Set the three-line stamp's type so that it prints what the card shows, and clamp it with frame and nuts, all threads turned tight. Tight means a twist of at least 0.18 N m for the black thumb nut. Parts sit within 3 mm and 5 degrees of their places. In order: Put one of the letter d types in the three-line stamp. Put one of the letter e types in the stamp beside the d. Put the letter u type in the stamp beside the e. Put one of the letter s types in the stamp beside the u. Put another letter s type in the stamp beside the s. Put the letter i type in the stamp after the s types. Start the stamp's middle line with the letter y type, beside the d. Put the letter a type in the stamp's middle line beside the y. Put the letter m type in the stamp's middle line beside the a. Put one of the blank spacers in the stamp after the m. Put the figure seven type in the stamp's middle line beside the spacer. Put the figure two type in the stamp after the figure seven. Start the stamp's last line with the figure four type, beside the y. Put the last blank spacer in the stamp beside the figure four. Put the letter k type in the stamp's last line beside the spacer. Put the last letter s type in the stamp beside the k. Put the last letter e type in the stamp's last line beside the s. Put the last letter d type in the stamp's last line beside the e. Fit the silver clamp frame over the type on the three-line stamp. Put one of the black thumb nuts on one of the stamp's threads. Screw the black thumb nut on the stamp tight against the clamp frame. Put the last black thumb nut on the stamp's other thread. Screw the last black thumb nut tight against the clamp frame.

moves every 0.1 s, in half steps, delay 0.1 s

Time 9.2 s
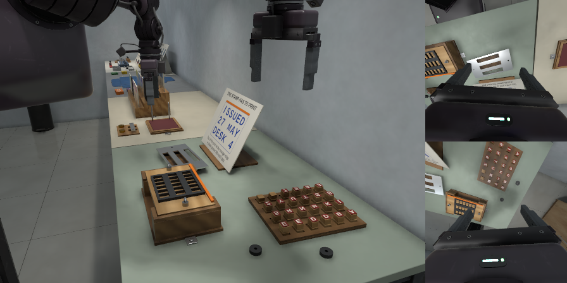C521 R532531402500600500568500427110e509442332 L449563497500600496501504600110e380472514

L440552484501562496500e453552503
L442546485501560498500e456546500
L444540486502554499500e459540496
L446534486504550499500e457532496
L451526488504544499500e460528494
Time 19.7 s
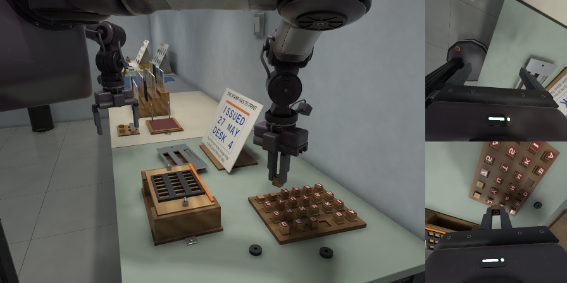C521 R534588413501600501576500435017e530491344 L422584490500600500582500558110e356491512

R402478542500436500500
R402478542500436500500e506480571
R403480540500438500500e502472578
R405480539500438500500e494474584
R408482537500442500500e489468588
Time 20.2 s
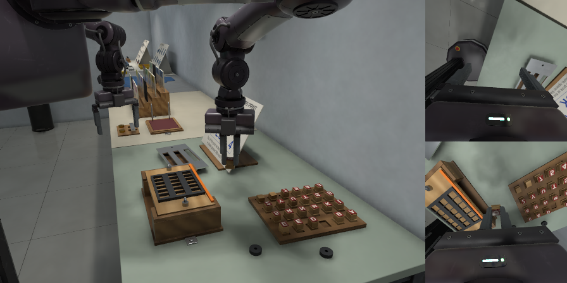C521 R507582424501600500600499491017e531487360 L422583490500600500582500558110e356490512

R413484535500450500500e486470583
R424490532499464502500
R435506523499480502500
R456514516502492501500
R477518508
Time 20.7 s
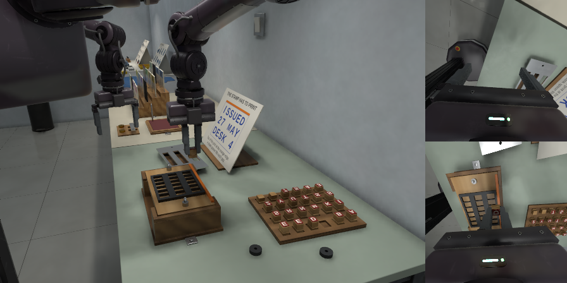C521 R484580434500600500595500531017e527483382 L422584490500600500582500558110e356490512

R491514502500500500500
R498506499
R499502498
hold
hold
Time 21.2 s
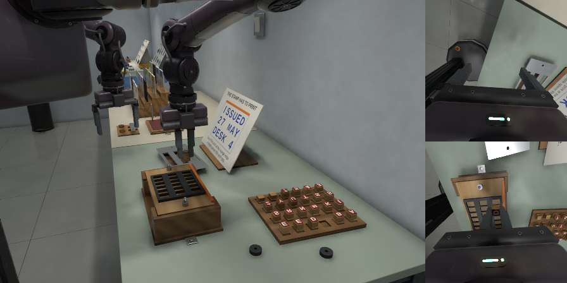C521 R481583435500600500595500532017e526485385 L422584490500600500582500558110e356490512

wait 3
R501498496
hold
hold
R501500498
hold
hold
R501506498
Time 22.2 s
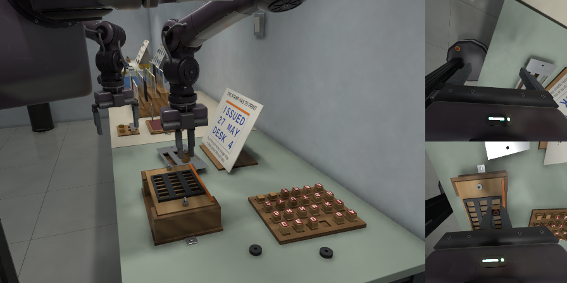C521 R481583435500600500595500532017e526485385 L422584490500600500582500558110e356490512

R501516498
R501524498
R501528498502498501500
R499524498
R501514498
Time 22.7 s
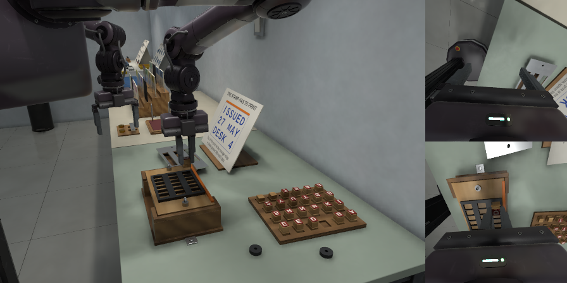C521 R481588436500600500595500533017e526488386 L422584490500600500582500558110e356490512

R499506498
R499502496
hold
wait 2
R501500498
R501504498
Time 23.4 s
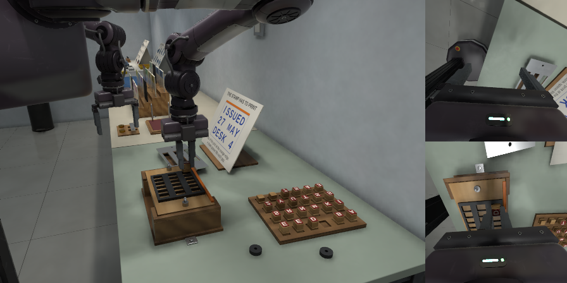C521 R481591435500600501594500533017e526490386 L422584490500600500582500558110e356490512

R499508498
R499510496
R501510496e496498507
R501508498500500500500e498498506
R501506498
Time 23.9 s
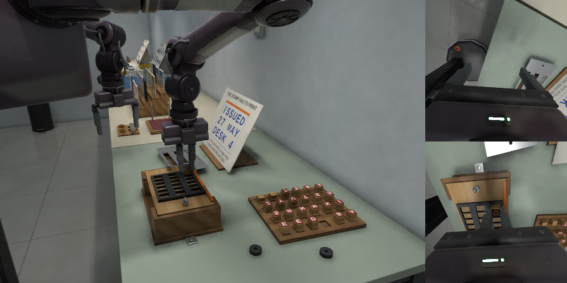C521 R482593435500600500594500533017e525490386 L422584490500600500582500558110e356490512

hold
hold
R501500498
hold
hold
R501500498500500500511
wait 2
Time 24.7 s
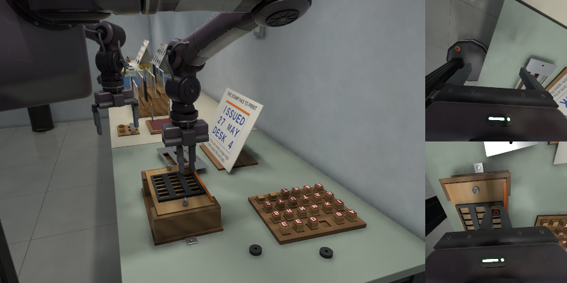C521 R482594435500600500594500533017e525491387 L422584490500600500582500558110e356490512

hold
hold
R499486498
R501472496
R509462492500502500500
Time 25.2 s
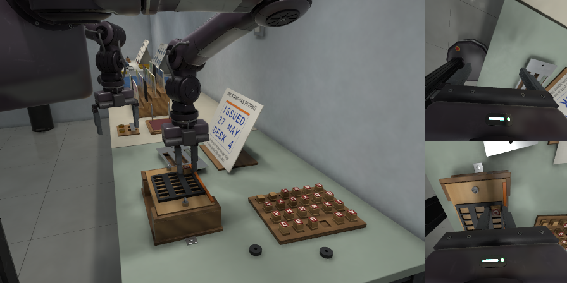C521 R482593435500600500594500533028e525490386 L422584490500600500582500558110e356491512

R519458485500506500500
R541470473500522500500
R562486458500540500500
R573500451500552500500e517500422
R577508450500560500500e513500420
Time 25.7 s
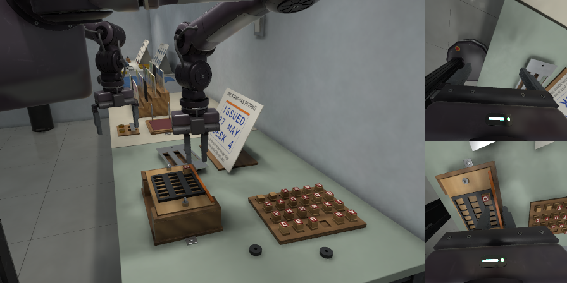C521 R490585430500600500599500516028e529486375 L422584491500600500582500558110e356490512

R577512450500564500500e508506423
R575512451500564500500e503508426
R575514451500564500500e499512427
R575514451500564500500e494510436
R575512449500564500500e492506441
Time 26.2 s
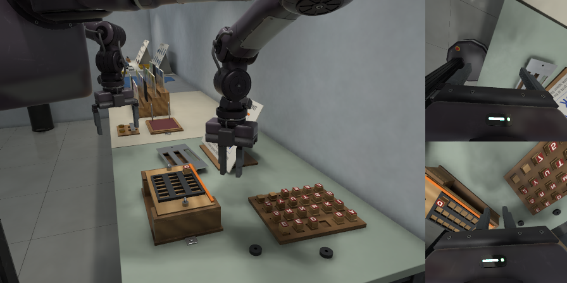C521 R512588417500600500591500458028e531488353 L422584490500600500582500558110e356490512

R575512449501564498500e491506447
R575512451501562498500e490506455
R574514453500560500500
R569516456500556500500
R564522459500548500500
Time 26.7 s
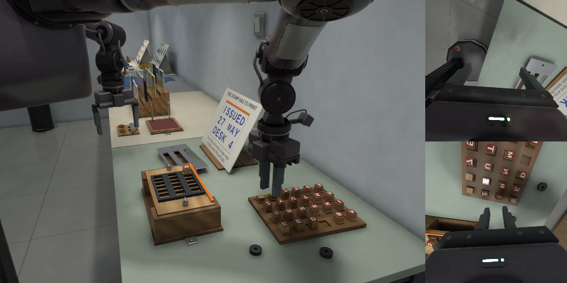C521 R533592403500600500550500413028e528489337 L422583490500600500582500558110e356490512

R551530467500530500500
R535538475501512498500
R518534489
R506524495
R498512499
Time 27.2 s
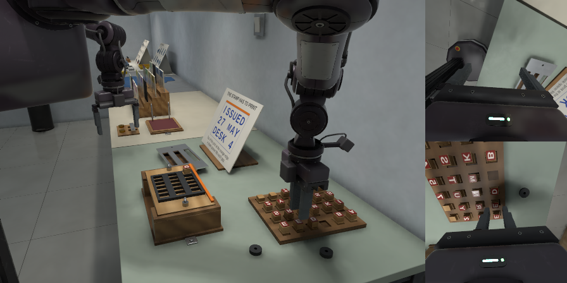C521 R546601396500600500527500404028e527493335 L422583490500600500582500558110e356490512

hold
hold
R498498499
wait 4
R496498501
hold
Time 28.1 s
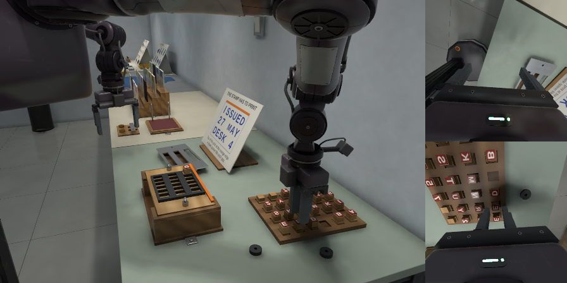C521 R546603396500600500527500404028e527493335 L422584490500600500582500558110e356490512

hold
hold
R498508501
R498518501
R498522501
R498524501e505502518
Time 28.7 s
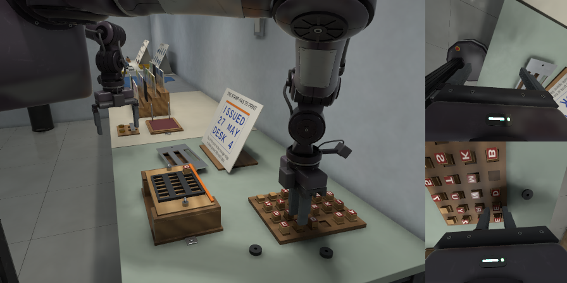C521 R545605396500600500527500404028e528494336 L422584490500600500582500558110e356490512

R498518499e505502518
R500508500500500500500
hold
hold
hold
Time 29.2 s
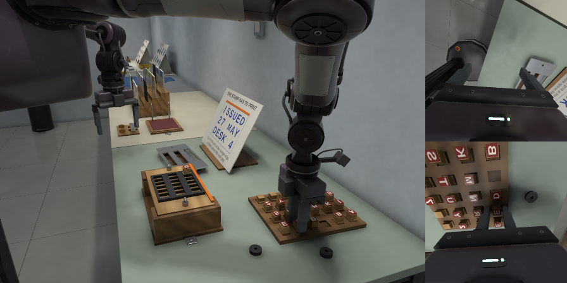C521 R545609396500600500527500404028e528495339 L422583490500600500582500558110e356490512

R498498499500500500472
hold
hold
hold
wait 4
R498492499
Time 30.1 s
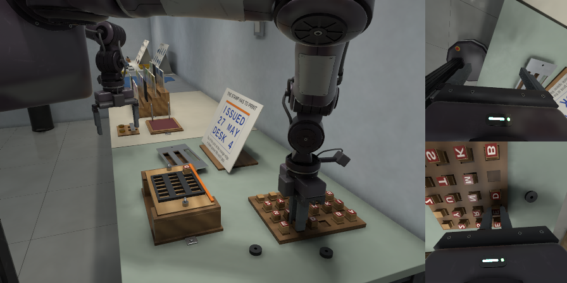C521 R545609396500600500527500404017e528495339 L422584490500600500582500558110e356490512

R498482499
R496464501
R488446505
R473440513500488500500
R454444522500470500500
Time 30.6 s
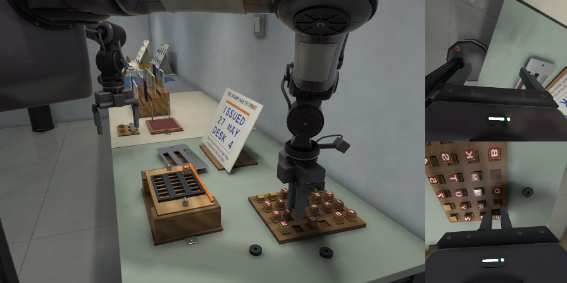C521 R544600397500600500528500404017e528492336 L422584490500600500582500558110e356490512

R441454531498454499500
R433466536498446499500
R429474537500442500500e510488536
R429478537499440502500e510486543
R427482537499440502500e510488551
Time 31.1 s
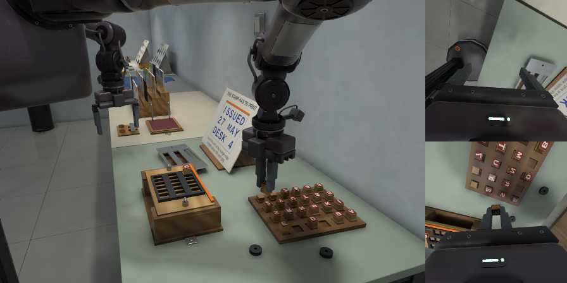C521 R527589407501600500569500428017e529489339 L422583490500600500582500558110e356490512

R426482539500440500500
R428482539500440500500
R428480539500440500500
R427480537500440500500
R429482537500440500500
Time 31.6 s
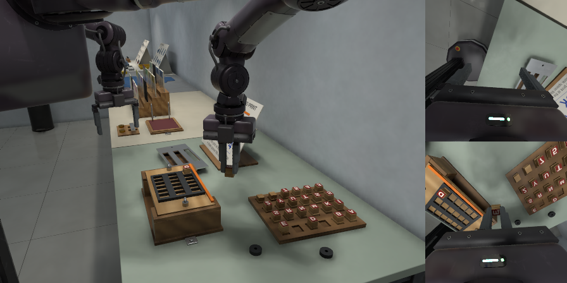C521 R507585418501600500598499478017e531486354 L422584490500600500582500558110e356490512

R429484537501442502500e496484570
R431486536499444502500e490488576
R433494535500454500500e489498572
R438504532500470500500e486506569
R453520524502484501500e486510556
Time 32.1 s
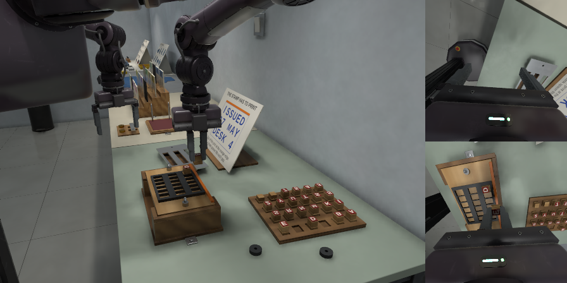C521 R488582428500600500596500528017e529484373 L422584490500600500582500558110e356491512

R474536511502494501500e490524535
R491538503
R499530498
R501516496
R499506498
